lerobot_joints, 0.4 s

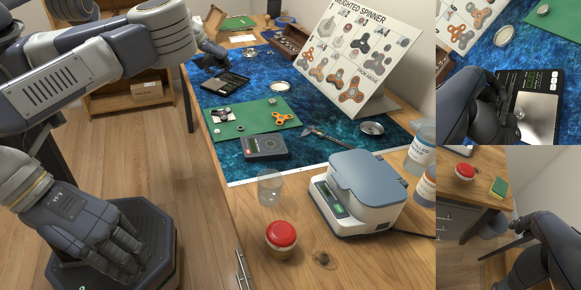R joints 11 100 89 124 -65 -100 -112, 266 -470 187, 0 0 -100, 94 -34 0, 96, tips 15 -12 123, 21 106 124, 4 106 125, -13 107 122, -28 104 102. L joints 79 44 -76 100 43 -70 3, 493 330 45, 0 0 -100, -99 10 0, 9, tips 18 -30 106, 18 -64 107, 6 -44 74, -10 -40 66, -22 -39 60. Torso joints 502. Base. Camera 429 -732 594, 3 76 -65, 100 -9 -5
{"right_j1.pos": 10.6, "right_j2.pos": 100.1, "right_j3.pos": 89.4, "right_j4.pos": 123.7, "right_j5.pos": -64.9, "right_j6.pos": -100.0, "right_j7.pos": -112.3, "right_grip.pos": 100, "right_thumb_x.pos": 15.0, "right_thumb_y.pos": -12.0, "right_thumb_z.pos": 123.1, "right_index_x.pos": 21.1, "right_index_y.pos": 105.7, "right_index_z.pos": 124.2, "right_middle_x.pos": 4.0, "right_middle_y.pos": 106.3, "right_middle_z.pos": 125.3, "right_ring_x.pos": -12.5, "right_ring_y.pos": 106.7, "right_ring_z.pos": 121.6, "right_little_x.pos": -28.2, "right_little_y.pos": 104.4, "right_little_z.pos": 102.2, "left_j1.pos": 78.5, "left_j2.pos": 44.1, "left_j3.pos": -76.4, "left_j4.pos": 100.2, "left_j5.pos": 43.0, "left_j6.pos": -69.6, "left_j7.pos": 3.1, "left_grip.pos": 10, "left_thumb_x.pos": 17.7, "left_thumb_y.pos": -29.6, "left_thumb_z.pos": 106.3, "left_index_x.pos": 17.9, "left_index_y.pos": -63.9, "left_index_z.pos": 107.3, "left_middle_x.pos": 6.3, "left_middle_y.pos": -43.9, "left_middle_z.pos": 74.3, "left_ring_x.pos": -10.1, "left_ring_y.pos": -40.2, "left_ring_z.pos": 66.3, "left_little_x.pos": -21.7, "left_little_y.pos": -38.8, "left_little_z.pos": 59.6, "t1.pos": 502.5, "forward.pos": 0.0, "left.pos": 0.0, "turn_left.pos": 0.0}

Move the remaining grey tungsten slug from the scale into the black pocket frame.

{"right_j1.pos": 10.6, "right_j2.pos": 100.1, "right_j3.pos": 89.4, "right_j4.pos": 123.7, "right_j5.pos": -64.9, "right_j6.pos": -100.0, "right_j7.pos": -112.3, "right_grip.pos": 100, "right_thumb_x.pos": 14.9, "right_thumb_y.pos": -12.0, "right_thumb_z.pos": 123.1, "right_index_x.pos": 21.1, "right_index_y.pos": 105.6, "right_index_z.pos": 124.3, "right_middle_x.pos": 3.9, "right_middle_y.pos": 106.3, "right_middle_z.pos": 125.3, "right_ring_x.pos": -12.6, "right_ring_y.pos": 106.7, "right_ring_z.pos": 121.6, "right_little_x.pos": -28.2, "right_little_y.pos": 104.3, "right_little_z.pos": 102.2, "left_j1.pos": 79.2, "left_j2.pos": 43.0, "left_j3.pos": -77.3, "left_j4.pos": 99.7, "left_j5.pos": 42.2, "left_j6.pos": -68.6, "left_j7.pos": 2.5, "left_grip.pos": 7, "left_thumb_x.pos": 17.7, "left_thumb_y.pos": -32.1, "left_thumb_z.pos": 105.8, "left_index_x.pos": 17.9, "left_index_y.pos": -61.9, "left_index_z.pos": 106.8, "left_middle_x.pos": 6.3, "left_middle_y.pos": -43.9, "left_middle_z.pos": 73.3, "left_ring_x.pos": -10.1, "left_ring_y.pos": -40.2, "left_ring_z.pos": 64.8, "left_little_x.pos": -21.1, "left_little_y.pos": -39.3, "left_little_z.pos": 58.6, "t1.pos": 502.5, "forward.pos": -0.1, "left.pos": 0.2, "turn_left.pos": 0.0}
